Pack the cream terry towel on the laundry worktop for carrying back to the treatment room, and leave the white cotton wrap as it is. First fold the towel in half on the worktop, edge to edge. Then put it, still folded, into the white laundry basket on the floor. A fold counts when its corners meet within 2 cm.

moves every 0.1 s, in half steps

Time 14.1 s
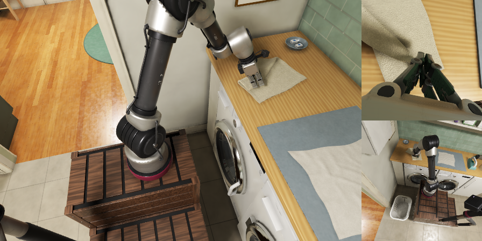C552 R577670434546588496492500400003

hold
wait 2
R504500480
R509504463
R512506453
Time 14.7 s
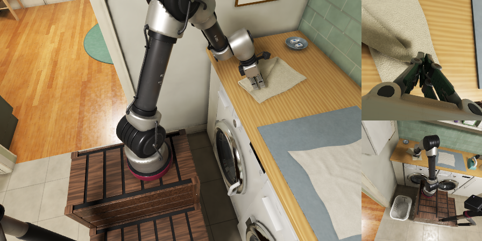C552 R578671430546589497492500400003

R512506453500502500500
R513506457
R509504465
R504502478
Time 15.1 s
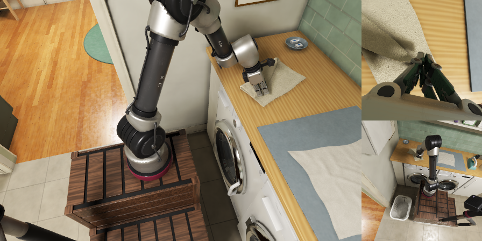C552 R581673422546589496491500400003

hold
hold
hold
hold
R503496486
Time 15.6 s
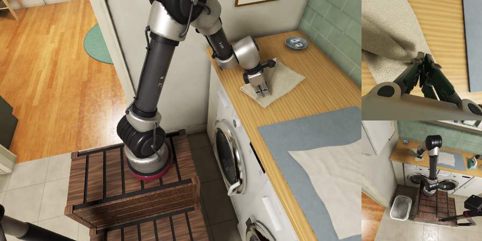C552 R581673421546589496491500400003

R508496473
R509496467
R508496473
R505496484
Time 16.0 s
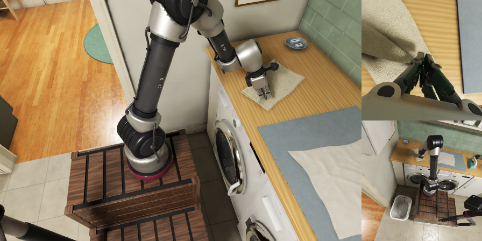C552 R583673416546589496491501400003

hold
hold
hold
R505496486
R510498475
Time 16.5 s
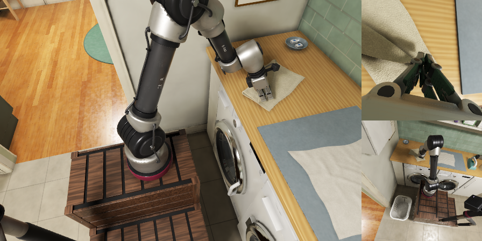C552 R583673414546589496491500400003

R512498473
R508496477
R505496486
hold
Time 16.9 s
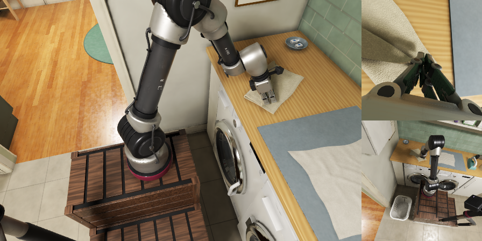C552 R585673410546589496491500400003

hold
hold
R505496486500506500500
R510496477500512502500
